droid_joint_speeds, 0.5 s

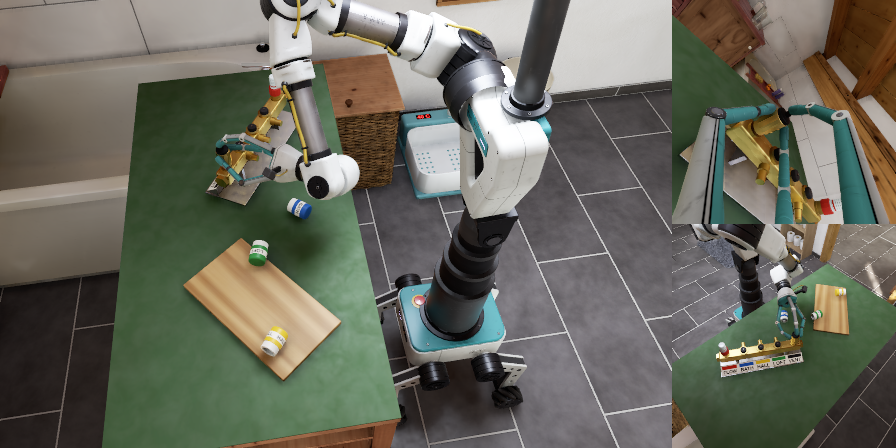R joints 121 10 -136 126 -138 113 28, 587 -205 1006, 85 -52 -12, -40 -77 50, 26, tips 0 -21 198, 12 7 199, -20 12 198. Torso joints 297. Base. Camera 446 681 1891, -8 -58 -81, -99 15 -1

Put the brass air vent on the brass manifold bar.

[0.00, 0.00, 0.00, 0.00, 0.00, 0.00, 0.00, 0.70, 0.000, -0.056, 0.013, 0.077, 0.043, 0.020, -0.070, 0.047, 0.023, 0.000, 0.000, 0.000, 0.000]
